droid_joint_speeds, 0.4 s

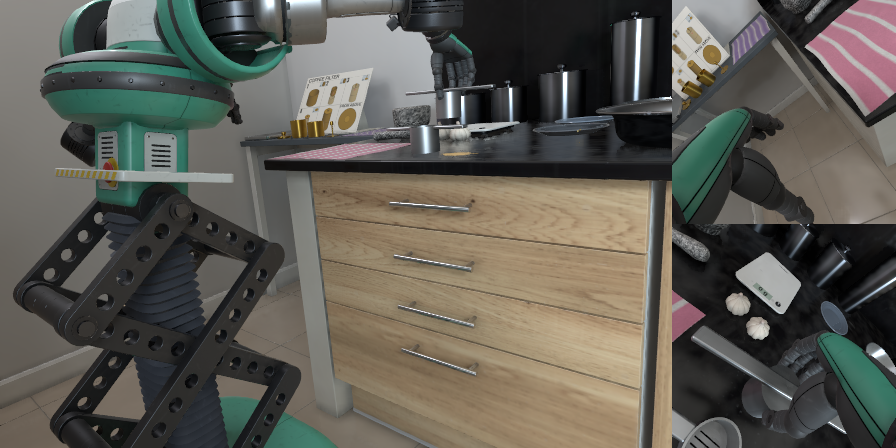R joints 99 39 -78 79 -117 70 -141, 683 -177 949, 0 0 -100, 100 5 0, 51, tips 15 10 124, 22 77 126, 4 77 126, -12 69 121, -28 70 109. L joints 5 51 36 126 60 -94 9, 432 417 937, 0 0 -100, -100 0 0, 96, tips 15 12 123, 21 -106 124, 4 -106 125, -13 -107 122, -28 -104 102. Torso joints 186. Base. Camera -387 -825 955, 68 69 -24, 69 -72 -11

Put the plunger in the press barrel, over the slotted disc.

[0.00, 0.25, -0.03, 0.74, -0.18, 0.36, 0.73, 0.62, 0.000, 0.000, 0.000, 0.000, 0.000, 0.000, 0.000, 0.000, 0.000, 0.000, 0.000, 0.000, 0.000, 0.000, 0.000, 0.00, 0.00, 0.00, -0.01, 0.00, 0.00, 0.00, 0.00, 0.000, 0.000, 0.000, 0.000, 0.000, 0.000, 0.000, 0.000, 0.000, 0.000, 0.000, 0.000, 0.000, 0.000, 0.000, 0.000, 0.000, 0.000, 0.000]
